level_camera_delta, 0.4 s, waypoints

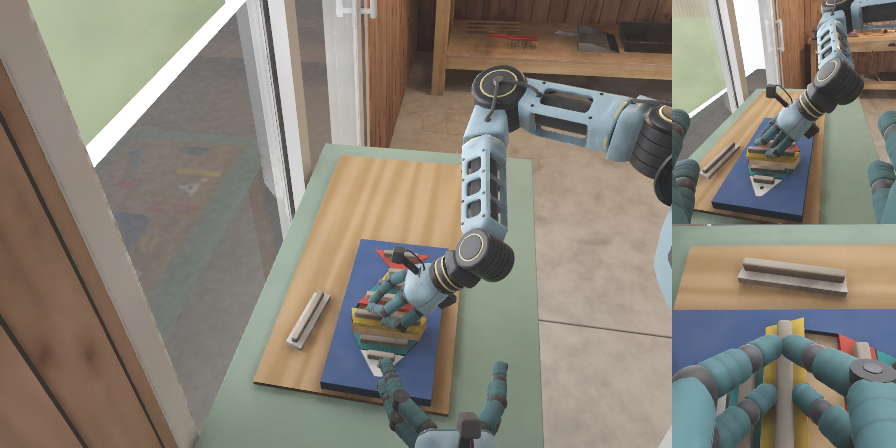R 37 780 671, -70 70 15, 21 0 98, 0, tips 19 -8 131, 19 6 130, -19 12 131, -19 -12 131. L 92 590 395, 0 7 100, 100 8 -1, 112, tips 19 66 131, 19 -66 131, -19 -66 131, -19 66 131. Base. Camera 866, -4 65 76, 100 5 0

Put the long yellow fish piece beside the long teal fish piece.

R500500502t500501499i500496499m500494498r500505498 L500500500500500500500 B500500500
